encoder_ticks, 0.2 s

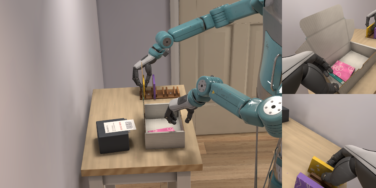R joints 48 53 -57 72 69 -36 21, 572 -367 876, 2 27 -96, 100 -6 0, 5, tips 15 36 124, 21 56 126, 5 56 125. L joints 56 41 -73 110 40 -54 63, 468 72 938, -9 -33 -94, -96 26 0, 30, tips 15 -25 125, 21 -69 125, 4 -69 125. Torso joints 374. Base. Camera 687 1530 1798, -5 -89 -45, -100 8 -4
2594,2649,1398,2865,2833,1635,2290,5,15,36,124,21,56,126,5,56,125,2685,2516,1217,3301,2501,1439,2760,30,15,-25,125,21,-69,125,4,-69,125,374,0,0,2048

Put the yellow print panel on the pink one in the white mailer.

2604,2666,1404,2897,2827,1611,2311,0,17,55,117,20,44,120,5,50,122,2685,2516,1218,3302,2500,1439,2760,29,15,-25,125,21,-69,126,4,-69,125,374,0,0,2048
